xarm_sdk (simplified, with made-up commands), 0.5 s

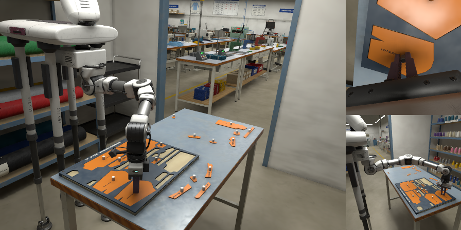R 799 -328 31, 0 0 -100, -58 82 0, 11. Base. Camera 1305 -954 622, -48 81 -35, 85 53 6
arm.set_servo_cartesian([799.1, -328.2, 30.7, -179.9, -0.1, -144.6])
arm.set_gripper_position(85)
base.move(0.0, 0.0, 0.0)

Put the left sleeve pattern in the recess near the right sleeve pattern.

arm.set_servo_cartesian([799.1, -328.2, 28.7, -179.9, -0.1, -144.6])
arm.set_gripper_position(262)
base.move(0.0, -0.1, 0.0)
